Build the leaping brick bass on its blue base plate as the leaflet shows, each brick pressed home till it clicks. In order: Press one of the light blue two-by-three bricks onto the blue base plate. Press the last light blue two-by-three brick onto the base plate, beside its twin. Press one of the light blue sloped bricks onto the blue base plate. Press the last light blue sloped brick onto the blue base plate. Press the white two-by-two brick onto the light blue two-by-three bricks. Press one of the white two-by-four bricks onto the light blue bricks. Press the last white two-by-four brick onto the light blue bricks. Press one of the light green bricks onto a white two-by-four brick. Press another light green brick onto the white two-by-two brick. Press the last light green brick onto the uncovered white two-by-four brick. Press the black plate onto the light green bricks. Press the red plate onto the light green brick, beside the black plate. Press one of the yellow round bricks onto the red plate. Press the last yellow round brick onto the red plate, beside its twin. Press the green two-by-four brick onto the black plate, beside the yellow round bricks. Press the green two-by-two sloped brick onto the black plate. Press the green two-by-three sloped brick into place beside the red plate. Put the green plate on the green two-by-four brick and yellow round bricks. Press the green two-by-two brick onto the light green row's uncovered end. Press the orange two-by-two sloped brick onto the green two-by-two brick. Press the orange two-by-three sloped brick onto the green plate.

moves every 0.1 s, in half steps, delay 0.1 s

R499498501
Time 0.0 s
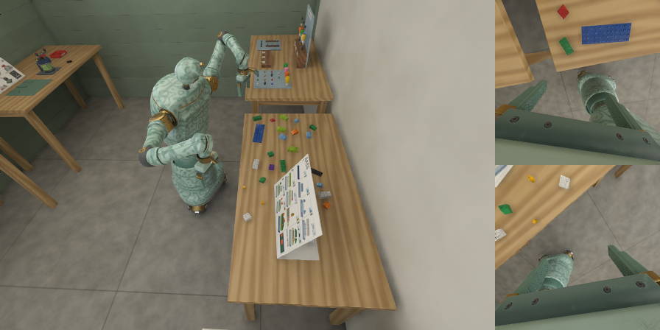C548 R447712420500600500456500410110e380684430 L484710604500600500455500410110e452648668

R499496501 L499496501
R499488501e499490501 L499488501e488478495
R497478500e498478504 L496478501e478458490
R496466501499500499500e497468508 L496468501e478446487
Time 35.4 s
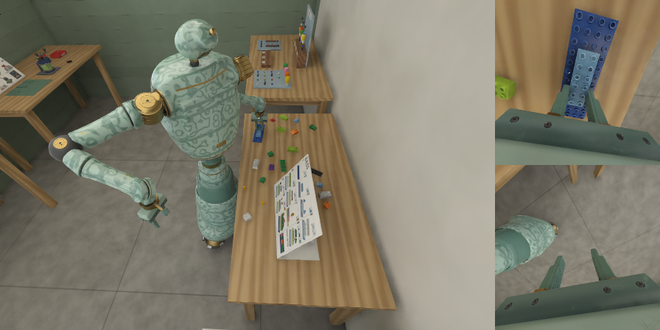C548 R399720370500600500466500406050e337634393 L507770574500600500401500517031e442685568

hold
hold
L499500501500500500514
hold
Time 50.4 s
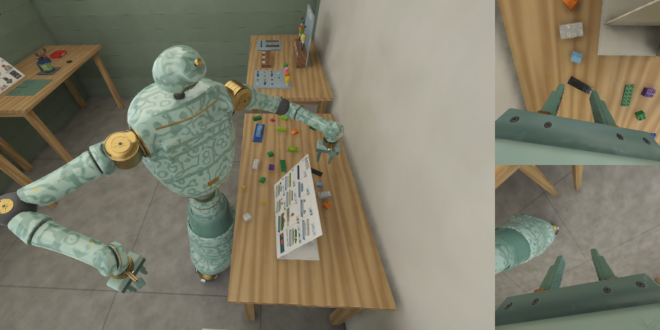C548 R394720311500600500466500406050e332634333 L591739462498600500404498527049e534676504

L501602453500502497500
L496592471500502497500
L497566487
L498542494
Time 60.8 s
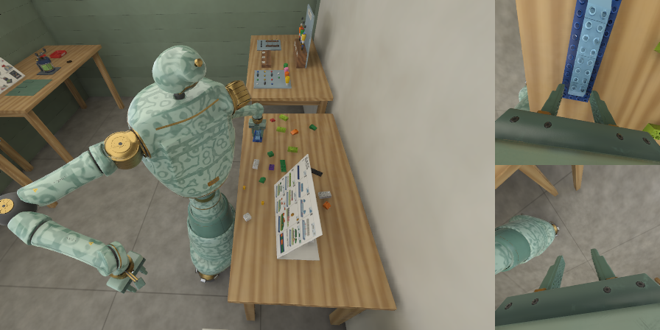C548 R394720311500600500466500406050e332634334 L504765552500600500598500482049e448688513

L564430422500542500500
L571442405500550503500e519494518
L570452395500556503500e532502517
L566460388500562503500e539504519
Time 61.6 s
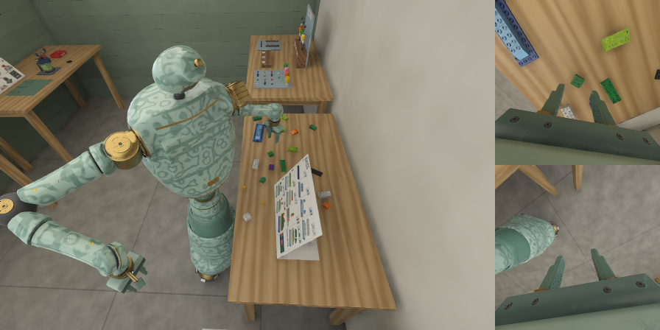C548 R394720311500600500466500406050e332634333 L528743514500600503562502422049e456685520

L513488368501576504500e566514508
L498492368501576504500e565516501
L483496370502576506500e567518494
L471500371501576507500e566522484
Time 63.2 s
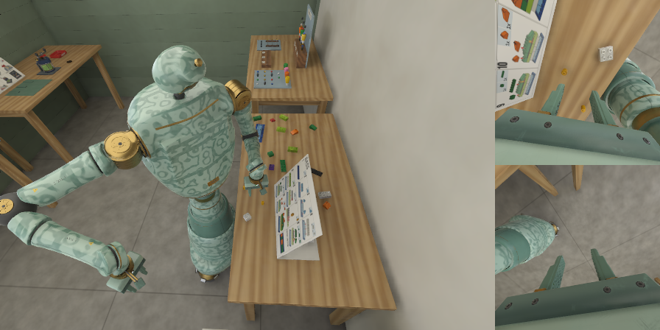C548 R394720311500600500466500406050e332634333 L497748418499600505400500495049e493708487

L458530438494576502500
L466532450494576502500
L474534462496578501500
L485536474496574501500
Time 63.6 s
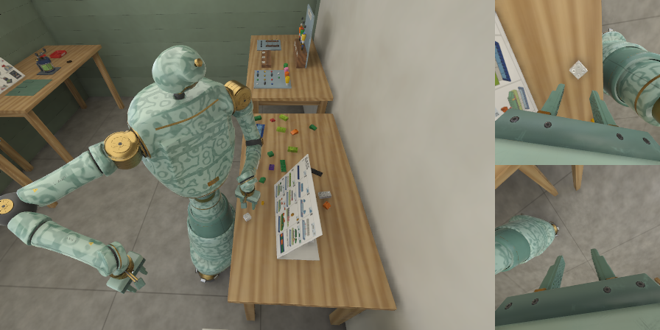C548 R394720311500600500466500406050e332634333 L488754405500600502412499548049e499708475

L494538487496568501500
L502536496497552500500
L503534500499530501500
L503524500499512501500
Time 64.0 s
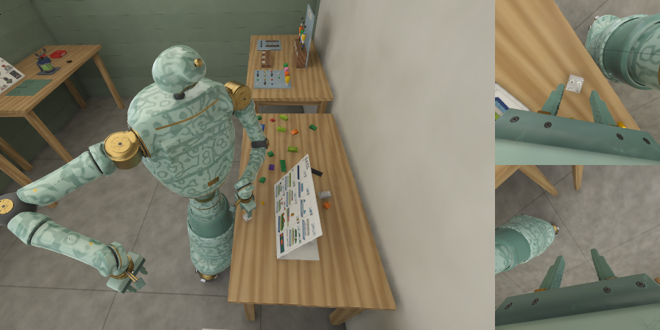C548 R394720311500600500466500406050e332634333 L486761401501600500444500583049e506707471

L501512501
hold
L499500501
hold
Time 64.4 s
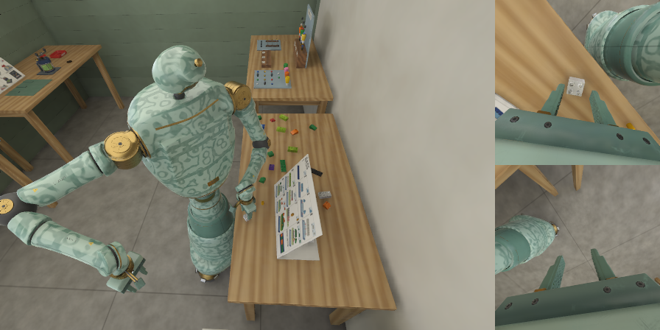C548 R394720311500600500466500406050e332634333 L487765401500600500448500586049e507706471

hold
L502506496
L505514493500498500500
L503522495
L500526497
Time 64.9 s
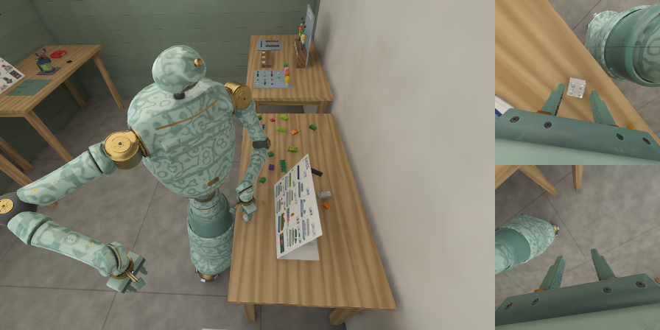C548 R394720311500600500466500406050e332634333 L487766401500600500448500585049e507706471

L500524500
L501516501500500500460
L501508501500500500460
L500502500500500500468
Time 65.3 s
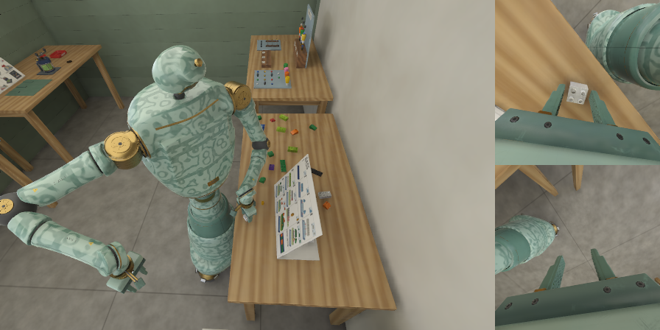C548 R394720311500600500466500406050e332634333 L487771401500600500447500585032e507706470

hold
L500500500
L501484501
L501460501
L503424503500498500500
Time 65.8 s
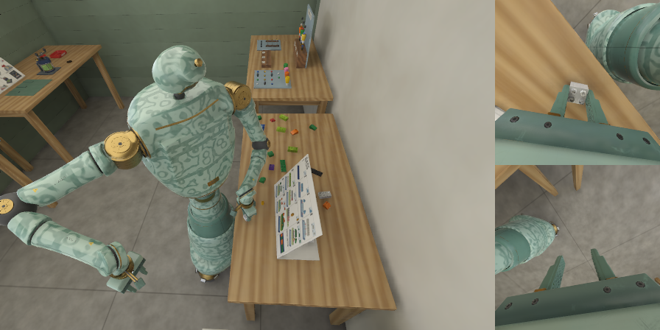C548 R394720311500600500466500406050e332634333 L487771401500600500447500585031e507706470

L504394504500496500500
L515376511501488499500
L529376520503476500500
L549394537503458500500e575464509
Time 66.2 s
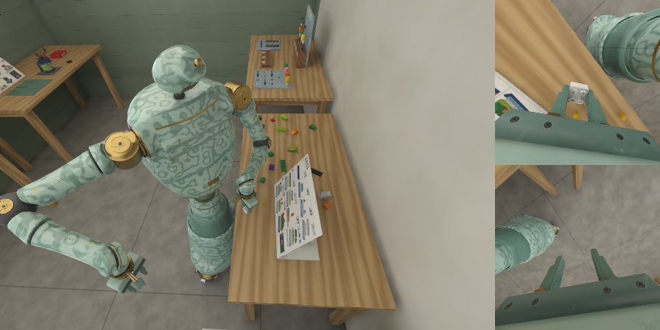C548 R394720311500600500466500406050e332634333 L488750402500600499444500583031e508706471

L566418553503442500500e614436529
L577454571504430502500e594434564
L576482582505424503500e550446592
L570500590505422503500e522450609
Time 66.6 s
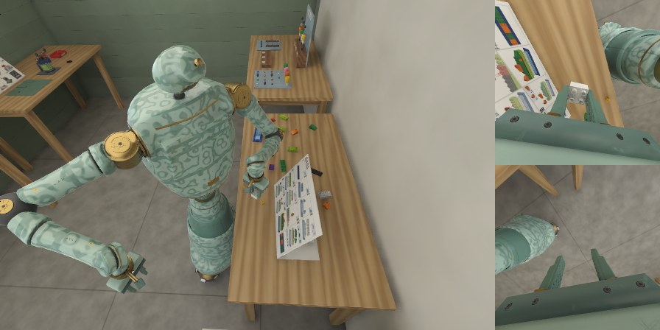C548 R394720310500600500466500406050e332634333 L501733411500600500417500556031e525696478

L567506593504422502500e512444613
L562510597506422500500e508432614
L559508603506424500500e505416611
L552504606506424500500e501402606
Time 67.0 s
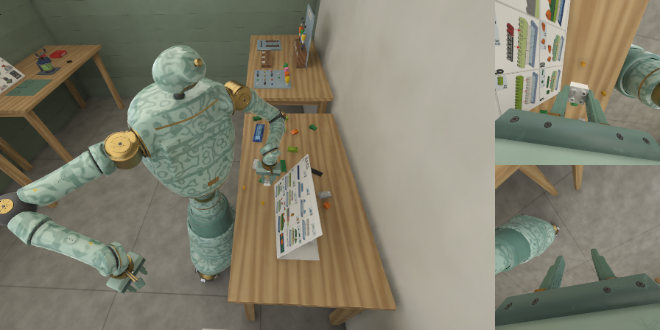C548 R394720311500600500466500406050e332634334 L513734428497600502401497510031e528684501

L545502607506426500500e497394596
L537500598506434500500e497392578
L529500587506442500500e476422564
L527498588504442499500e431464567
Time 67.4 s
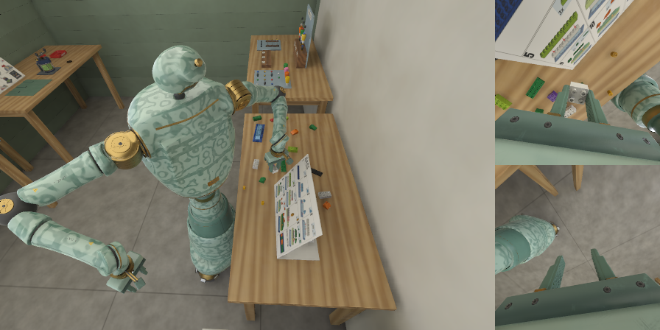C548 R394720311500600500466500406050e332634334 L524735450495600503410497457031e528663521

L529498605504434496500e372506576
L530498624506426495500e328540565
L526500632506422495500e311562534
L518502634506420495500e319572501
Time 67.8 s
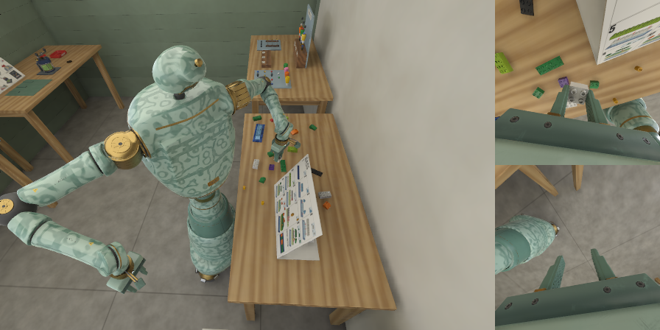C548 R394720311500600500466500406050e332634333 L531734473495600503443500418031e506661535

L511506632506422495500e340576471
L502510632504422496500e372564459
L492512630503422497500e400548457
L482516631502422496500e419538457
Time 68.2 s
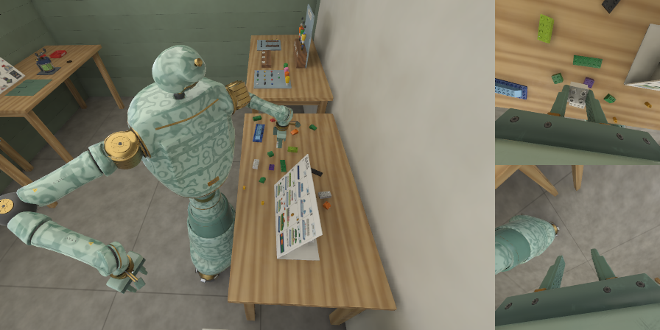C548 R394720311500600500466500406050e332634333 L534735500496600503496503400031e473675533

L474522630500422494500e433526464
L464526625499422496500e446516470
L456532622500426497500e456510475
L448538619500428497500e463510477
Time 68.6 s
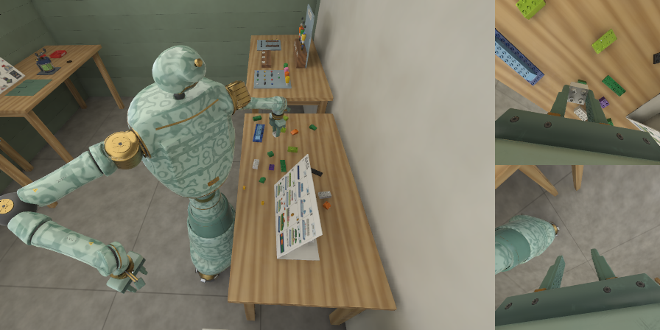C548 R394720311500600500466500406050e332634334 L530738527498600501550502413031e459680526

L441542617499430499500e473512479
L434546612499432499500
L430552605499436499500
L431558594499442499500
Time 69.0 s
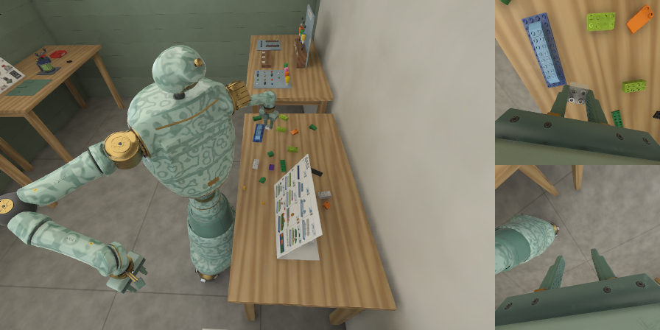C548 R394720311500600500466500406050e332634333 L519745551500600500586500448031e454681523

L436564576500452500500
L450562552500466500500
L472554522499482501500
L487542501
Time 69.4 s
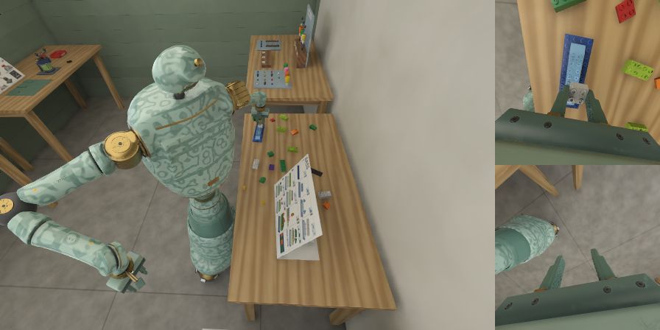C548 R394720311500600500466500406050e332634333 L508756569501600500598499481031e455683522

hold
L498510494
hold
hold
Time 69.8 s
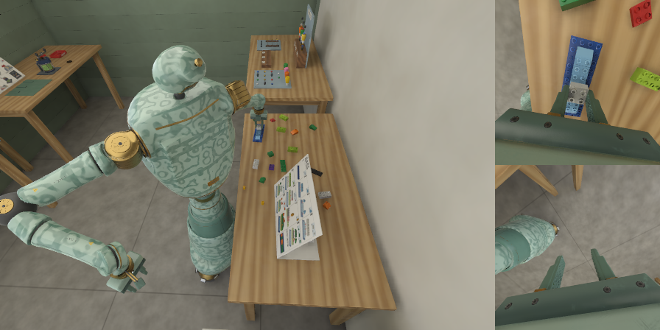C548 R394720311500600500466500406050e332634333 L506761569500600500599500483031e457684521

L500502497500500500500
hold
L499506496
L498510494
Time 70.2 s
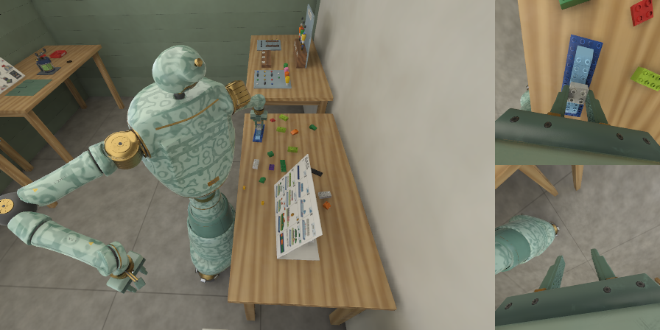C548 R394720311500600500466500406050e332634333 L506762569500600500599500483031e457685521

L497512497
L499510501
L500508503
L500506503
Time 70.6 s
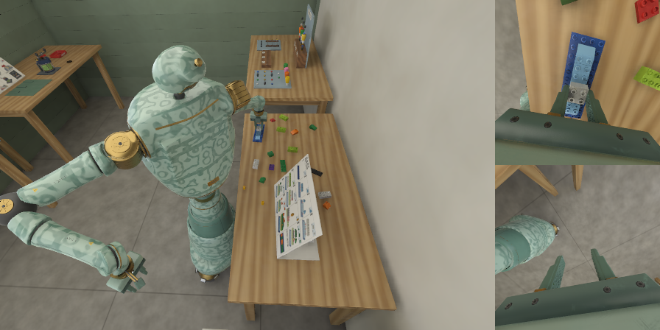C548 R394720311500600500466500406050e332634333 L506764568500600500599500483031e457685520

L500508503500498500500
L500512500
L500516500
L500518500
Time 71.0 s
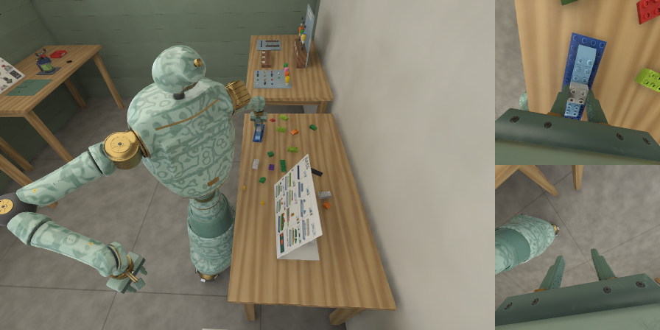C548 R394720310500600500466500406050e332634333 L506765568500600500599500484031e458686520

hold
hold
L500508500
L499502499e499506493
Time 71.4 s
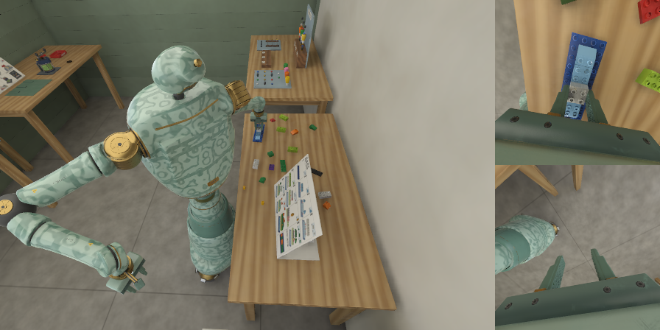C548 R394720310500600500466500406050e332634333 L506766568500600500599500484031e459686521

hold
hold
L500500500
hold
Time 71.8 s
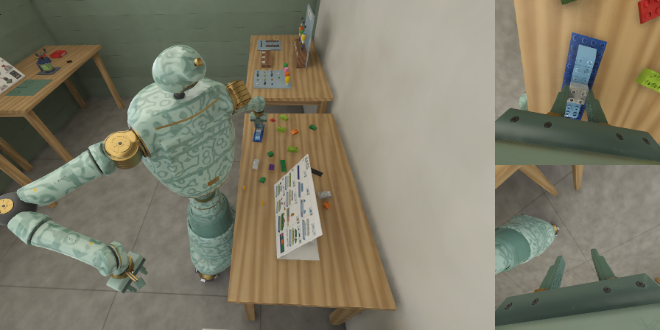C548 R394720311500600500466500406050e332634333 L506766568500600500599500484031e458686520

L500500500500500500514
hold
hold
L500500500
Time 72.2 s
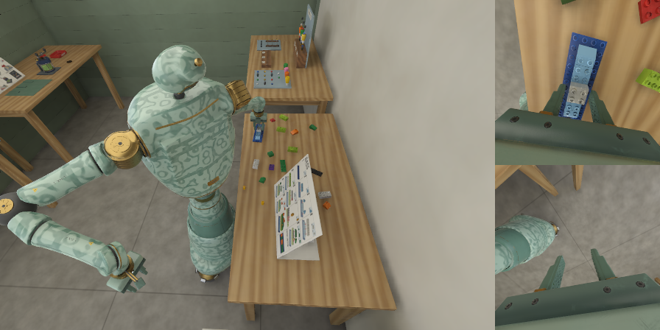C548 R394720311500600500466500406050e332634333 L506766568500600500599500484045e458687520

L500498500500500500504
L500484500
L503466497
L521444484500504500500
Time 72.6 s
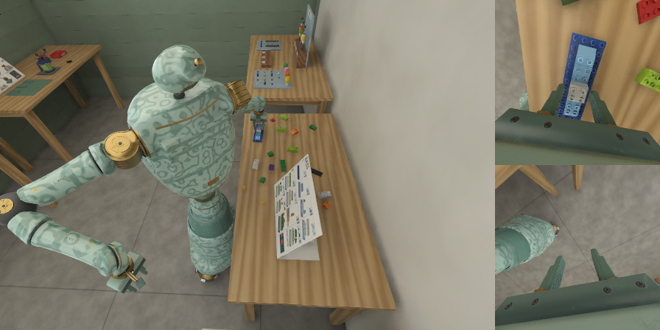C548 R394720311500600500466500406050e332634333 L506764568500600500599500484049e458686520

L544432466500506500500
L573438446499510501500
L593452430497514500500e530500513
L604468421497516500500e548510511
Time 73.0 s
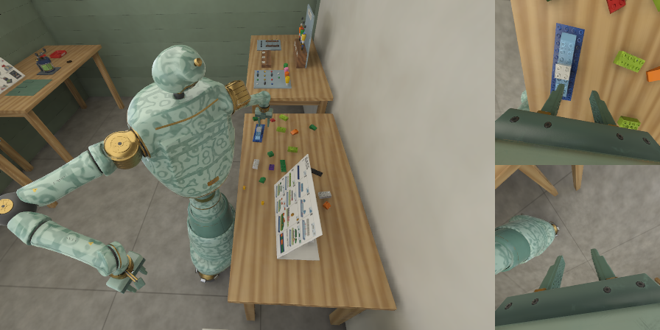C548 R394720311500600500466500406050e332634333 L517751561500600501598500479049e456683522

L604480418499516499500e556512509
L604486418500516500500e566512508
L603490417500518500500e575512506
L603494414497518500500e581514500
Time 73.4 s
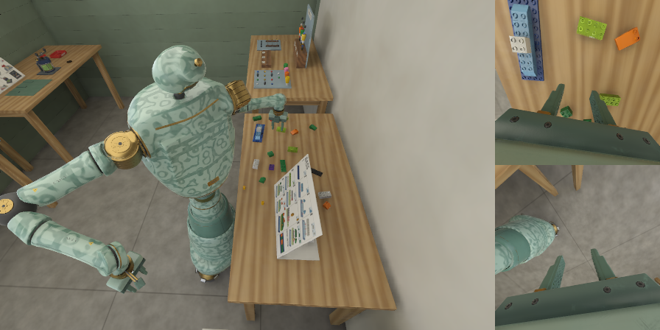C548 R394720311500600500466500406050e332634333 L538747544500600501595500468049e467685524

L601496412499518499500e585512494
L600498411500520500500e589512488
L597500411500520500500e590510481
L595502408499520499500e591508476
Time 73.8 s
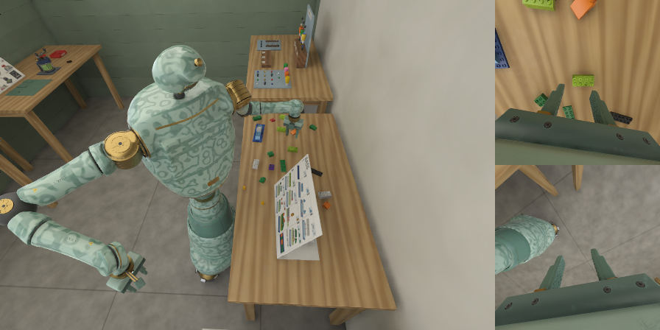C548 R394720311500600500466500406050e332634333 L559746526500600501589500454049e485688523

L592500405499522499500e591506467
L589502402499524499500
L587504399499524499500
L582506397500526500500
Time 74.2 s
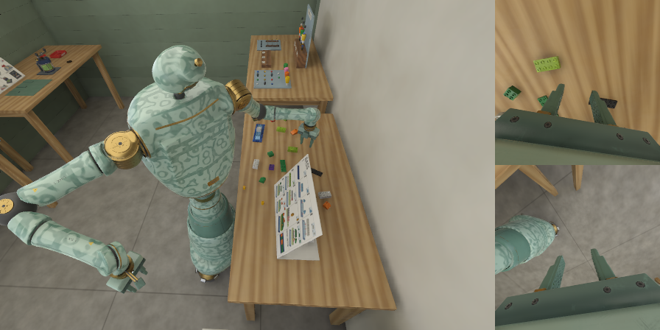C548 R394720311500600500466500406050e332634333 L578747506500600500581500441049e504689516

L578506395500528500500
L573508392499528499500e578500425
L569510388499530499500e572500415
L564512382499532499500e568496408
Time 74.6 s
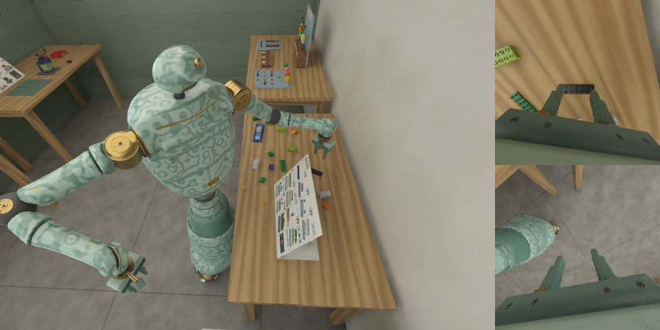C548 R394720311500600500466500406050e332634333 L594749484500600500567500426049e522688503

L557512380499534499500
L541516383499536499500
L529516391499536499500
L513514416500528500500
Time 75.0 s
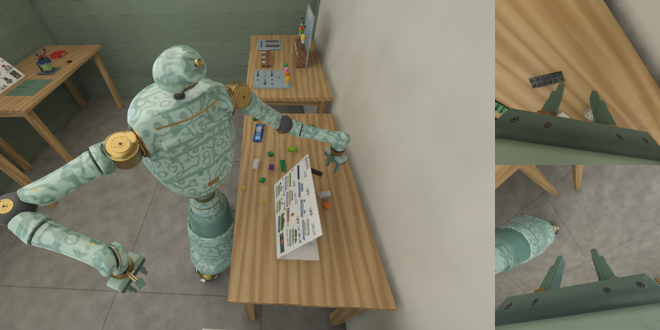C548 R394720311500600500466500406050e332634333 L605751460500600501547500412049e535686484

L504508448500518500500
L499506474499510499500
hold
hold
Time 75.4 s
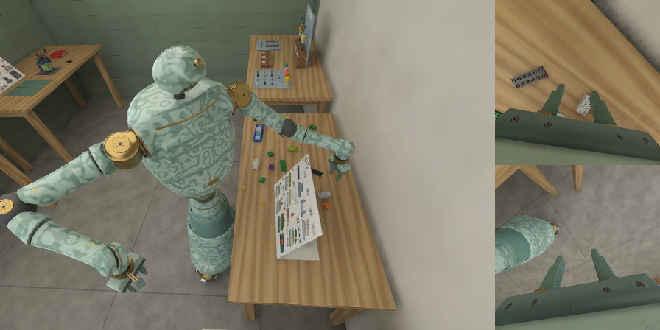C548 R394720311500600500466500406050e332634333 L606753450501600500536500407049e538685474

hold
hold
L500498500e506490510
Le513480521
L500498500e518474527
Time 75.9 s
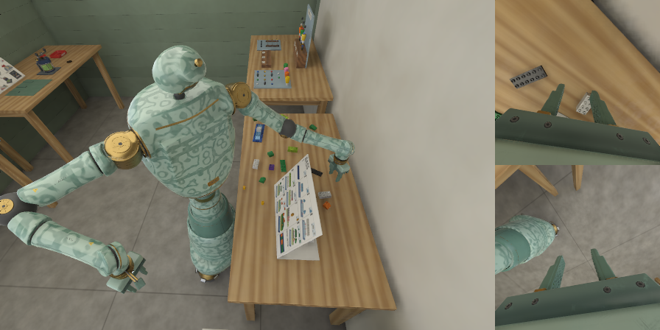C548 R394720311500600500466500406050e332634333 L606753450501600500536500407049e539684475

L499500499499500501500e518472527
L499500499e518470524
Le517470519
L497498500e517470517
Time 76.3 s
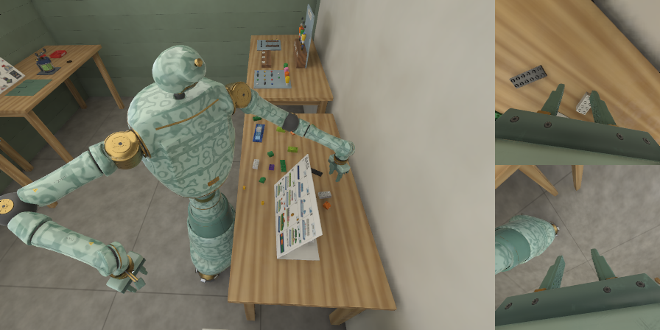C548 R394720311500600500466500406050e332634333 L606753450501600500536500407049e542679480

Le518468514
Le519468510
L500500500e518470505
Le517472504
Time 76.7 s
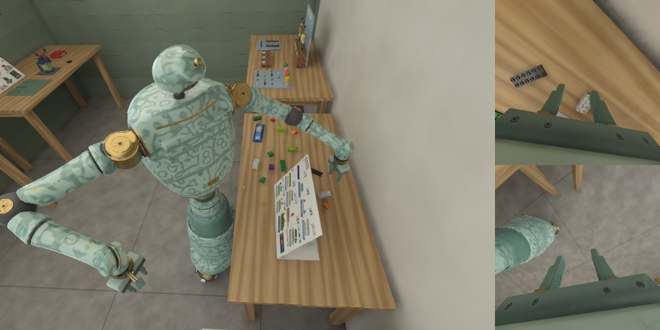C548 R394720311500600500466500406050e332634333 L606753450501600500536500407049e546672483

L497500500e515474502
Le514476501
L499500501
hold
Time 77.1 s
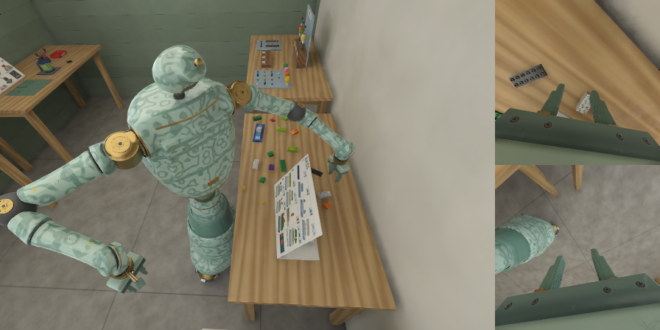C548 R394720311500600500466500406050e332634333 L606753450501600500536500407049e549667484

hold
hold
L499508487
L502518469
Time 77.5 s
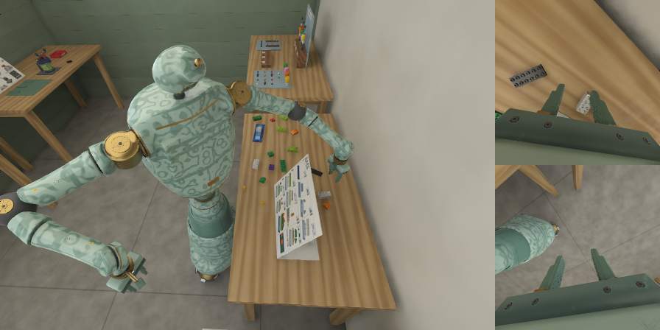C548 R394720311500600500466500406050e332634333 L606753450501600500536500407049e549666484

L512526444501504499500
L520528429503506492500
L515520436507508483500
L503508455508510476500
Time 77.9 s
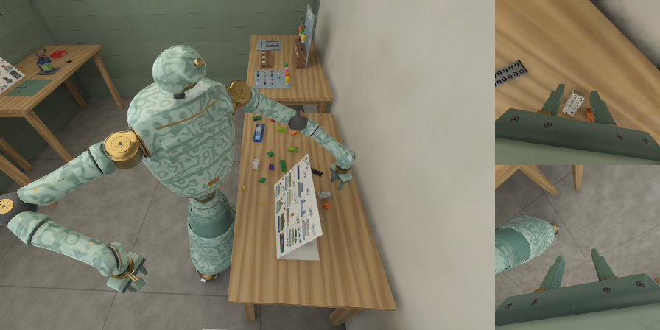C548 R394720310500600500466500406050e332634333 L608758438504600501534500406049e549670470

L486498475510512469500
L470496487510516469500
L452498494503518492500
L443502500496520520500
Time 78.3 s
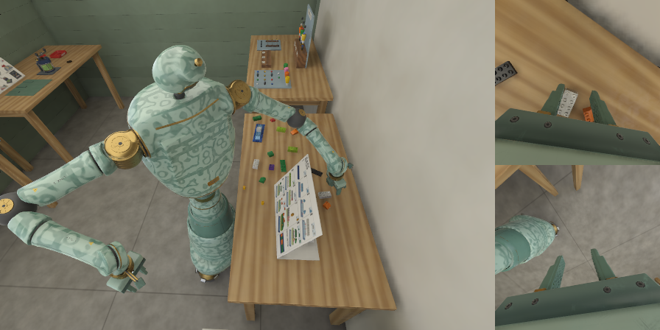C548 R394720311500600500466500406050e332634333 L604758433524597507524501403049e548670475

L447510504492520536500
L457520506491518538500
L473528503493512525500
L489528502498506510500
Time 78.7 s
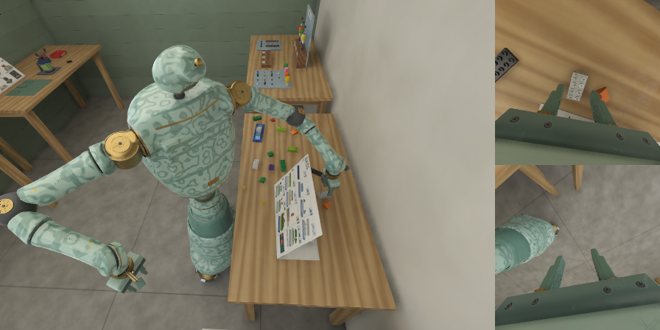C548 R394720311500600500466500406050e332634333 L595760434505600501512500401049e548671478

L497516500
L500504500
L500500500
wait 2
L493506498500502500500
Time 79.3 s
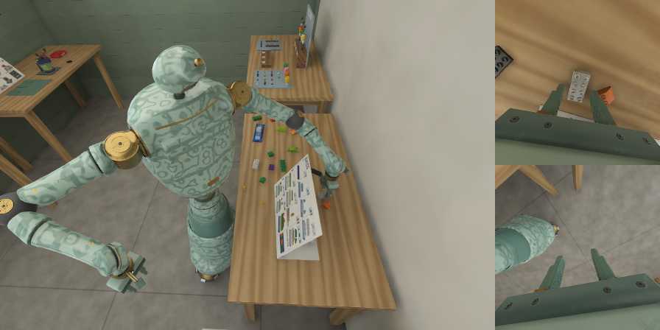C548 R394720311500600500466500406050e332634333 L594764434500600500510500400049e547673476

L488514495
L489522497
L496524498
L500522500
